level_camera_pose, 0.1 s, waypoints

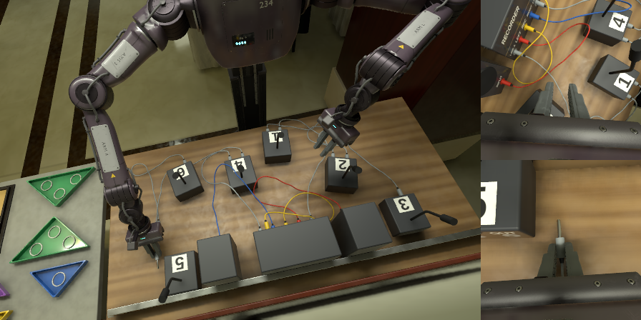R -384 956 146, 12 87 -48, -97 0 -24, 13. L 184 738 415, -35 91 -20, -49 0 87, 22. Base. Camera 976, -8 88 46, 100 9 0
R404739286512587452403500476013 L546685354465591480451500587022 B500500500

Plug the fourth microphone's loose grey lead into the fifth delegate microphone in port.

R407729294513587451403501476000 L546684354465591480452501588022
